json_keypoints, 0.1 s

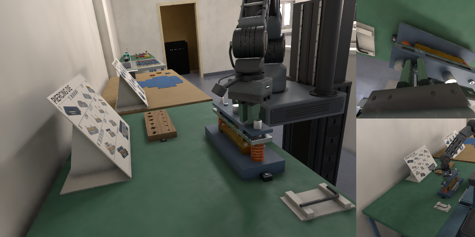R 321 342 145, 1 -1 -100, 52 -86 1, 12. Base. Camera 592 870 371, -14 -93 -34, -98 19 -11
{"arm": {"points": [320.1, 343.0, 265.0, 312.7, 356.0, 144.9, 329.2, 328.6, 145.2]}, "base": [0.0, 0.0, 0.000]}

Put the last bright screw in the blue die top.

{"arm": {"points": [321.4, 338.9, 265.9, 320.9, 349.1, 145.9, 322.2, 328.7, 145.9]}, "base": [0.1, 0.0, 0.000]}
